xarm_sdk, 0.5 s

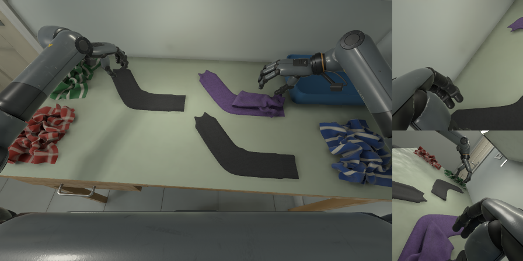R 563 -264 896, 8 29 -95, 26 92 30, 47, tips 17 15 124, 26 79 125, 6 79 125, -15 79 121. L 678 307 881, 8 -6 -100, -86 50 -10, 43, tips 17 -17 123, 26 -76 125, 6 -77 124, -15 -77 121. Base. Head 0 60. Camera 116 0 1370, 50 0 -87, 0 -100 0
right.set_servo_cartesian([563.2, -263.9, 896.2, 162.3, -0.4, 164.1])
right.set_gripper_position(420)
right.move_thumb(16.9, 14.8, 123.7)
right.move_index(26.5, 78.8, 124.5)
right.move_middle(5.6, 78.6, 124.8)
right.move_ring(-15.4, 78.7, 120.9)
left.set_servo_cartesian([677.9, 306.7, 881.3, -174.4, -0.6, -120.3])
left.set_gripper_position(385)
left.move_thumb(16.9, -16.6, 123.4)
left.move_index(26.2, -76.4, 124.7)
left.move_middle(5.6, -76.8, 124.3)
left.move_ring(-15.3, -77.2, 120.9)
base.move(0.0, 0.0, 0.0)
head.move(0.0, 60.2)

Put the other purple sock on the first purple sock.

right.set_servo_cartesian([611.6, -190.3, 892.7, 168.4, -1.1, 148.0])
right.set_gripper_position(416)
right.move_thumb(17.0, 14.6, 123.8)
right.move_index(26.9, 79.1, 124.8)
right.move_middle(5.6, 78.6, 124.5)
left.set_servo_cartesian([677.9, 307.0, 880.8, -174.4, -0.6, -120.3])
left.set_gripper_position(386)
left.move_thumb(17.0, -16.3, 123.4)
left.move_index(26.3, -76.3, 124.7)
left.move_middle(5.6, -77.5, 124.4)
left.move_ring(-15.7, -76.6, 120.8)
base.move(-0.1, 0.0, 0.0)
